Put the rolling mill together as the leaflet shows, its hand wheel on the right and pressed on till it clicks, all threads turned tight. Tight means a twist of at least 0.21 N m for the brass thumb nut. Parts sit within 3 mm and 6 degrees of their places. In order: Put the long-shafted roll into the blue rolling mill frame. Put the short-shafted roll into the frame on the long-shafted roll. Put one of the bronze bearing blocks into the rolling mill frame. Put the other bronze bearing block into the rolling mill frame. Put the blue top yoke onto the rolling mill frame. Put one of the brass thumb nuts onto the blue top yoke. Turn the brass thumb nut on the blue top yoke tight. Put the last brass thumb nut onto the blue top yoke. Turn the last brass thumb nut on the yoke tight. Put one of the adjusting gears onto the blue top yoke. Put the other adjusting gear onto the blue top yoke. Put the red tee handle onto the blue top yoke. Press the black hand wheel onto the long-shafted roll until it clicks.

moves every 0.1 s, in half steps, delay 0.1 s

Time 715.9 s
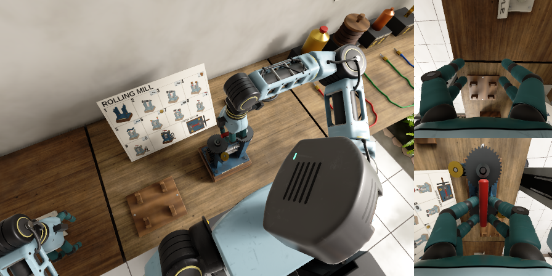C566 R523660327501600500544500410016t519484631i519517631m481517631r481484631e594613355 L402680251500600500456500590061t519539631i519461631m481461631r481539631e443656194

Ri500504500m500503500r500496500
Ri500501500m500501500
R503496499
R503488499
R507476504500502500500
R511460512500506500500
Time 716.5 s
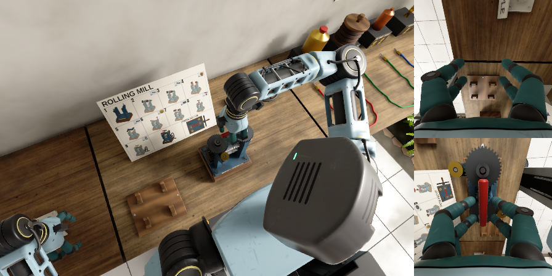C566 R523659327501600500544500410024t519480631i519520631m481520631r481480631e594612355 L402680251500600500456500590061t519539631i519461631m481461631r481539631e443656194

R524454531500516500500t500497500i500503500m500503500r500497500e527482494
R537454554500528500500e546484494
R554476580500540500500
R567504604500552500500
R576536617500558500500
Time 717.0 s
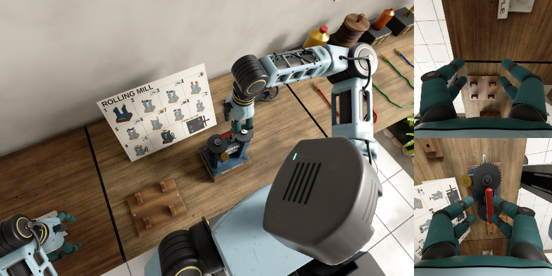C566 R529652337501600500529499404030t519477631i519523631m481522631r481478631e604611354 L402680251500600500456500590061t519539631i519461631m481461631r481539631e443656194

R580560622500562500500
R580576624503562499500e582544493
R580584622503562499500e575542488
R580586622503562499500
R580586622503562499500
